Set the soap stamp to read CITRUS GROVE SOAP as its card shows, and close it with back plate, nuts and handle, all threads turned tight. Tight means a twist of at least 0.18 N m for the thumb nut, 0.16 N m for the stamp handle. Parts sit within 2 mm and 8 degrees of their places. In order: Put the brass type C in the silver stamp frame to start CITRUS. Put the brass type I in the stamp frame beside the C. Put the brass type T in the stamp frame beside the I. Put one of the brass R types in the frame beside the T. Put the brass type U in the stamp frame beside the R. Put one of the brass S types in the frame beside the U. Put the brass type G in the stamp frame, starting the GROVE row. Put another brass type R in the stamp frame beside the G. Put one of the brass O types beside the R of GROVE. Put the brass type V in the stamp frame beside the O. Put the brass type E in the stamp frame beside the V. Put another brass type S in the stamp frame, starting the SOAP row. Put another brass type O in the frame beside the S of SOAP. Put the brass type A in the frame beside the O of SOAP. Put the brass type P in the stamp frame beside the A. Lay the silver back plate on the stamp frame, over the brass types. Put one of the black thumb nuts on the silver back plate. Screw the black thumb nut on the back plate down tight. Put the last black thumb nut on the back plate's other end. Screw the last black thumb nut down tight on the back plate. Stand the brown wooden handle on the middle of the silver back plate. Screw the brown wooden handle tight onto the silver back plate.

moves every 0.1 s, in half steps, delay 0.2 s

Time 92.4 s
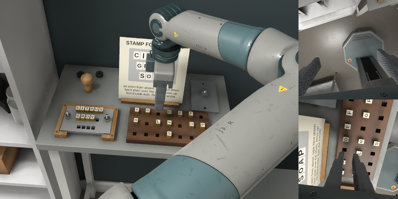C546 R521662403500600500497500400019e568576333 L395598352500600500599500483128e311524348

R550536505
R527540503
R512538500
R502534499
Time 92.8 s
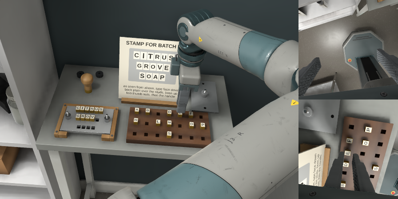C546 R533666404500600500497500400019e571578330 L395598352500600500599500483128e311524348

R498528497
R497516499
hold
hold
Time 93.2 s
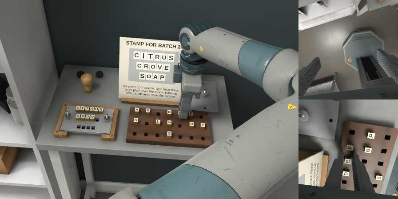C546 R534672404500600500497500400019e571581331 L395598352500600500599500483128e311524348

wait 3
R498498497
R496498498
hold
hold
R499498498500500500489
hold
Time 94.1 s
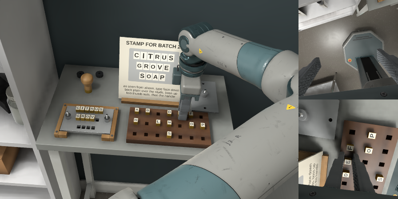C546 R534673404500600500497500400019e571582331 L395598352500600500599500483128e311524348

hold
hold
R499486498
R498468497
R493450497
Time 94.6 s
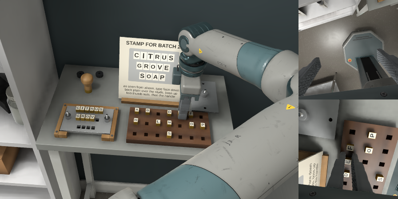C546 R534673404500600500497500400014e571582331 L395598352500600500599500483128e311524348

R486442497
R466444494
R441454491e481470518
R414466488
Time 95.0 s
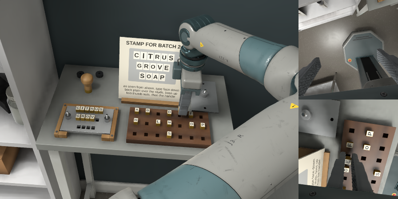C546 R533667404500600500497500400014e571579330 L395598352500600500599500483128e311524348

R394478486
R384488485
R379494484
R379498484e450482553
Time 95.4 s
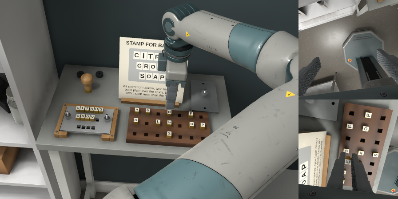C546 R521661403500600500497500400014e567575334 L395598352500600500599500483128e311524348

R378498482
R378498482
R379498481
R384500481499502503500
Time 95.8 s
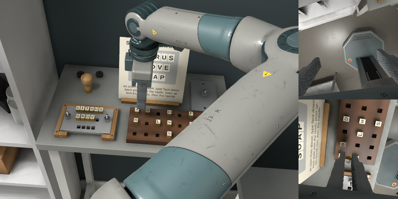C546 R498660400501600500497500400014e557571345 L395598352500600500599500483128e311524348

R394506479e439496550
R416516480e448502542
R444530484e461510532
R471540490
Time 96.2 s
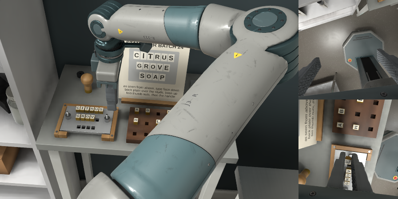C546 R479661397500600500496500400014e547570354 L395598352500600500599500483128e311524348

R487540494
R498530497
R501516497
R501506497
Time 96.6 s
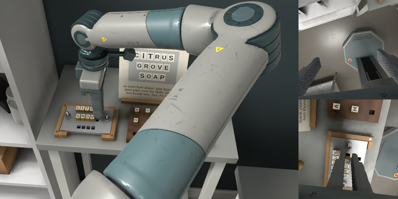C546 R474667396500600500496500400014e544572356 L395598352500600500599500483128e311524348

hold
hold
R500502500
R500508500
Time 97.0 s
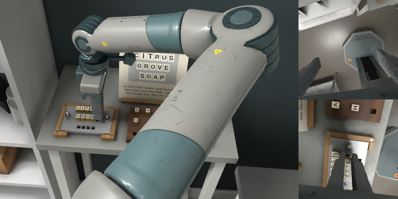C546 R474669396499600500496500400014e544574356 L395598352500600500599500483128e311524348

R500514500502498499500
R502516499
R501516497
R501516497500500500500
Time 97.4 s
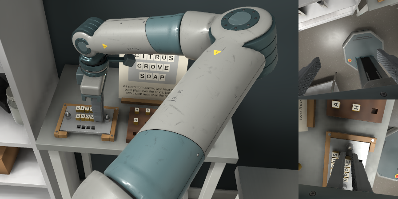C546 R474671396500600500496500400014e544574357 L395598352500600500599500483128e311524348

R499512498
hold
hold
hold
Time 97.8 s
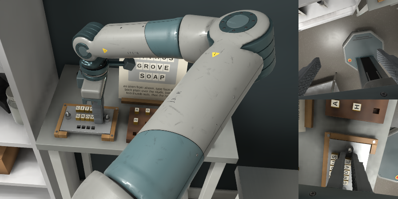C546 R474673396500600500497500400014e544576357 L395598352500600500599500483128e311524348

hold
R501500497500500500510
R501500497500500500505
R500496500
R499476498
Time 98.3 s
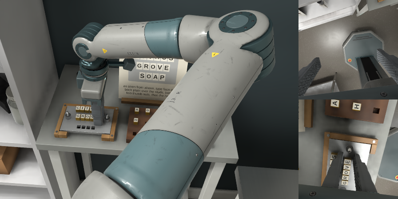C546 R474673396500600500497500400023e544576358 L395598352500600500599500483128e311524348

R501456497
R504440495
R514440492
R540450485
